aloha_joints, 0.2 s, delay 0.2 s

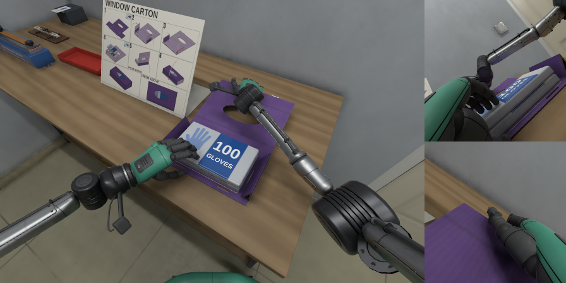R joints 45 7 -34 67 -15 -54 62, 711 -104 6, 37 6 -93, 88 -34 33, 0, tips 64 95 79, 23 83 105, 4 85 111, -13 79 106, -32 70 91. L joints 3 56 -32 119 138 -14 -98, 412 67 34, 40 -59 -70, -39 58 -71, 49, tips 16 -17 124, 21 -81 125, 4 -81 125, -13 -81 122, -27 -83 109. Torso joints 250. Base. Head 0 44. Camera 132 0 477, 63 0 -78, 0 -100 0
[0.052, 0.973, -0.561, 2.080, 2.405, -0.246, -1.707, 0.51, 0.016, -0.017, 0.124, 0.021, -0.081, 0.125, 0.004, -0.081, 0.125, -0.013, -0.081, 0.122, -0.027, -0.083, 0.109, 0.791, 0.114, -0.595, 1.164, -0.268, -0.942, 1.090, 0.00, 0.064, 0.095, 0.079, 0.023, 0.083, 0.105, 0.004, 0.085, 0.111, -0.013, 0.079, 0.106, -0.032, 0.070, 0.091, 0.250, 0.000, 0.000, 0.000, 0.002, 0.770]

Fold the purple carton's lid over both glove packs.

[0.053, 0.959, -0.562, 2.069, 2.402, -0.255, -1.715, 0.60, 0.015, -0.007, 0.125, 0.022, -0.081, 0.126, 0.004, -0.081, 0.125, -0.013, -0.081, 0.122, -0.027, -0.084, 0.110, 0.872, 0.214, -0.688, 1.388, -0.063, -1.190, 1.076, 0.00, 0.064, 0.095, 0.079, 0.023, 0.079, 0.105, 0.004, 0.084, 0.111, -0.013, 0.079, 0.106, -0.032, 0.068, 0.091, 0.249, 0.000, 0.000, 0.000, 0.002, 0.769]
